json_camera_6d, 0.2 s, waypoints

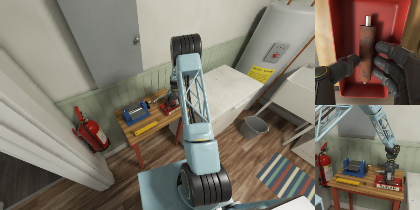R 140 -12 1173, 0 67 75, -58 -61 54, 27, tips 0 -27 175, 30 23 177, 0 23 177, -30 23 178. Camera 916, 0 -67 -75
{"arm": {"position": [0.140, -0.012, 1.173], "rotation": [-0.813, 0.432, -0.389, -0.582, -0.607, 0.541], "gripper": 0.027, "thumb": [0.000, -0.027, 0.175], "index": [0.030, 0.023, 0.177], "middle": [0.000, 0.023, 0.177], "ring": [-0.030, 0.023, 0.178]}}

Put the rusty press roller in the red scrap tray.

{"arm": {"position": [0.115, -0.038, 1.170], "rotation": [-0.803, 0.443, -0.399, -0.596, -0.600, 0.534], "gripper": 0.043, "thumb": [0.000, -0.036, 0.176], "index": [0.030, 0.033, 0.178], "middle": [0.000, 0.033, 0.178], "ring": [-0.030, 0.034, 0.179]}}
